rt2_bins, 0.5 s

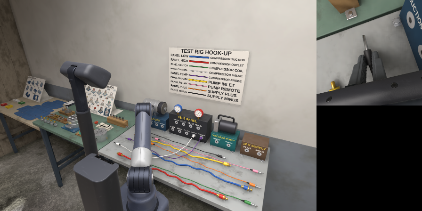R 598 420 849, 2 50 -86, 100 -4 0, 13. Base. Camera -466 -441 1643, 77 49 -41, 52 -85 -3

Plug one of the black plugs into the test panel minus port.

0 120 88 200 127 128 74 254 128 128 128
